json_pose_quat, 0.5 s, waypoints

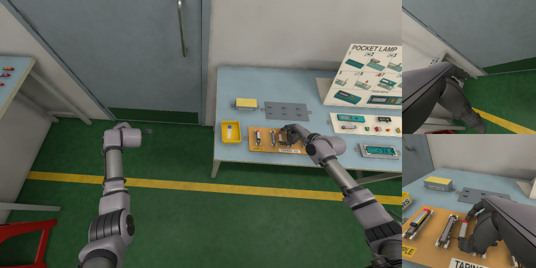R 435 -500 845, 17 45 -88, 89 -46 -6, 30, tips 15 15 124, 23 75 125, 5 44 67, -11 40 60, -27 39 54. L 663 219 833, 3 20 -98, -93 -34 -10, 96, tips 15 12 123, 26 -105 124, 5 -106 125, -16 -106 122, -40 -102 103. Base. Camera 218 -18 1644, 40 -12 -91, -29 -96 0
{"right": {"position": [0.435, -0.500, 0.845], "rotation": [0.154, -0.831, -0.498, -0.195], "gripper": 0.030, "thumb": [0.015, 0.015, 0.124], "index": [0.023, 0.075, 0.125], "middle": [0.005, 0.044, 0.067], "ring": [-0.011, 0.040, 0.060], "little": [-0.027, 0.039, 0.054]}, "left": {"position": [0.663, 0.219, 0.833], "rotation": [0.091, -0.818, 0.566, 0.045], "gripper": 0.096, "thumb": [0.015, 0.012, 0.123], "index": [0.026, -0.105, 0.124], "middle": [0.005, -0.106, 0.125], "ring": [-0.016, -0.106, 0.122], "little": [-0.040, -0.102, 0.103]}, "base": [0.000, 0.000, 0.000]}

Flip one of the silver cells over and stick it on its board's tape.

{"right": {"position": [0.440, -0.491, 0.857], "rotation": [0.071, -0.849, -0.516, -0.088], "gripper": 0.015, "thumb": [0.016, 0.021, 0.124], "index": [0.023, 0.070, 0.125], "ring": [-0.011, 0.041, 0.059]}, "base": [0.000, -0.001, 0.000]}
